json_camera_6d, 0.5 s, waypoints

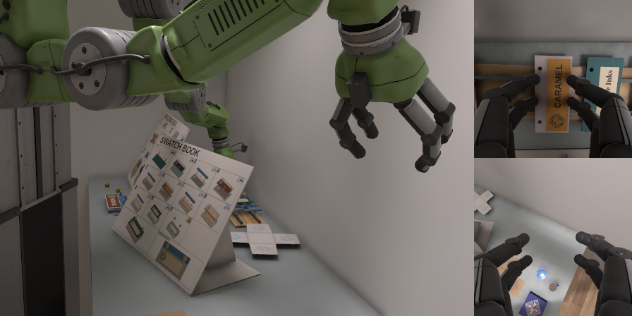R 194 -16 550, 37 69 62, 73 19 -66, 63, tips 18 -40 147, 18 40 147, -18 40 147, -18 -40 147. L -26 101 1594, 18 94 29, 29 23 -93, 35, tips 18 26 147, 18 -26 147, -18 -29 147, -18 29 148. Base. Camera 496, 6 -97 -22
{"right": {"position": [0.194, -0.016, 0.550], "rotation": [0.575, -0.693, 0.435, 0.730, 0.194, -0.655], "gripper": 0.063, "thumb": [0.018, -0.040, 0.147], "index": [0.018, 0.040, 0.147], "middle": [-0.018, 0.040, 0.147], "ring": [-0.018, -0.040, 0.147]}, "left": {"position": [-0.026, 0.101, 1.594], "rotation": [0.940, -0.252, 0.231, 0.289, 0.227, -0.930], "gripper": 0.035, "thumb": [0.018, 0.026, 0.147], "index": [0.018, -0.026, 0.147], "middle": [-0.018, -0.029, 0.147], "ring": [-0.018, 0.029, 0.148]}, "base": [0.000, 0.000, 0.000]}

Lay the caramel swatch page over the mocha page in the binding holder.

{"right": {"position": [0.193, -0.016, 0.550], "rotation": [0.575, -0.694, 0.434, 0.730, 0.194, -0.655], "gripper": 0.064, "thumb": [0.018, -0.040, 0.147], "index": [0.018, 0.040, 0.147], "middle": [-0.018, 0.039, 0.146], "ring": [-0.018, -0.039, 0.147]}, "left": {"position": [-0.025, 0.081, 1.589], "rotation": [0.940, -0.252, 0.231, 0.289, 0.227, -0.930], "gripper": 0.036, "thumb": [0.018, 0.026, 0.147], "index": [0.018, -0.026, 0.147], "middle": [-0.018, -0.018, 0.144], "ring": [-0.018, 0.019, 0.145]}, "base": [0.000, 0.000, 0.000]}
